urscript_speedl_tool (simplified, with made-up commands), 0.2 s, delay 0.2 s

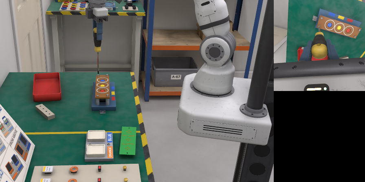R -143 455 1390, -1 100 0, 44 1 -90, 31. Base. Camera 691, 2 45 89, 100 -4 0

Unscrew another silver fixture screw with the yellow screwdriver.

speedl(in_tool([0.001, -0.004, 0.001, -0.02, 0.02, 2.13]), a=5)
rq_move(255)
set_base([0.000, 0.000, 0.00])
